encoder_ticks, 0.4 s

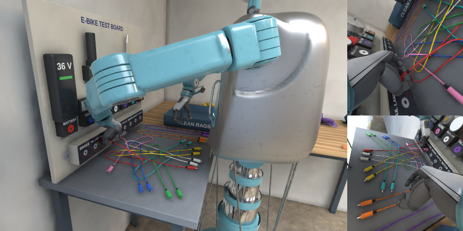R joints 90 68 -123 129 66 -31 24, 302 -196 87, -30 7 -95, 67 73 -16, 12, tips 17 28 106, 18 66 108, 6 43 74. L joints 79 32 -101 78 -75 33 116, 538 102 64, 26 0 -97, -1 100 0, 1, tips 18 -35 106, 21 -57 107, 6 -45 62. Torso joints 336. Base. Camera 92 738 429, 26 -92 -30, -96 -29 4
3067,2822,653,3511,2795,1692,2326,12,17,28,106,18,66,108,6,43,74,2942,2417,898,2931,1197,2418,3373,1,18,-35,106,21,-57,107,6,-45,62,336,0,0,2048

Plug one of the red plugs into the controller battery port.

3067,2821,653,3510,2795,1692,2326,13,17,27,107,18,66,108,6,44,75,2939,2411,910,2908,1212,2432,3351,0,20,-49,99,22,-43,97,6,-45,63,336,0,0,2048
